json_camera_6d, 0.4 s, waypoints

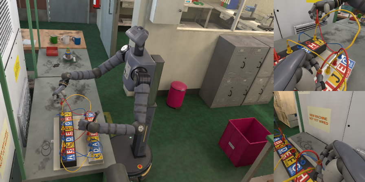R -555 93 1673, 26 96 3, -68 21 -70, 2, tips 18 34 107, 19 57 108, 7 45 63, -10 43 56, -22 41 51. L -360 239 1646, 4 26 96, 95 30 -12, 2, tips 17 -34 107, 18 -57 109, 6 -46 61, -10 -44 54, -22 -43 50. Base. Camera 1237, 14 -82 -55
{"right": {"position": [-0.555, 0.093, 1.673], "rotation": [0.683, -0.166, -0.712, -0.681, 0.208, -0.702], "gripper": 0.002, "thumb": [0.018, 0.034, 0.107], "index": [0.019, 0.057, 0.108], "middle": [0.007, 0.045, 0.063], "ring": [-0.010, 0.043, 0.056], "little": [-0.022, 0.041, 0.051]}, "left": {"position": [-0.360, 0.239, 1.646], "rotation": [0.318, -0.918, 0.237, 0.947, 0.297, -0.122], "gripper": 0.002, "thumb": [0.017, -0.034, 0.107], "index": [0.018, -0.057, 0.109], "middle": [0.006, -0.046, 0.061], "ring": [-0.010, -0.044, 0.054], "little": [-0.022, -0.043, 0.050]}, "base": [0.000, 0.000, 0.000]}

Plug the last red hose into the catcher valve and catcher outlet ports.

{"right": {"position": [-0.553, 0.097, 1.670], "rotation": [0.678, -0.179, -0.713, -0.683, 0.207, -0.701], "gripper": 0.000, "thumb": [0.019, 0.046, 0.100], "index": [0.021, 0.045, 0.101], "middle": [0.007, 0.045, 0.063], "ring": [-0.010, 0.043, 0.056], "little": [-0.021, 0.041, 0.051]}, "left": {"position": [-0.359, 0.246, 1.651], "rotation": [0.305, -0.922, 0.239, 0.951, 0.280, -0.135], "gripper": 0.000, "thumb": [0.019, -0.048, 0.099], "index": [0.022, -0.043, 0.101], "middle": [0.006, -0.046, 0.062], "ring": [-0.010, -0.044, 0.056], "little": [-0.022, -0.042, 0.050]}, "base": [0.000, 0.000, 0.000]}
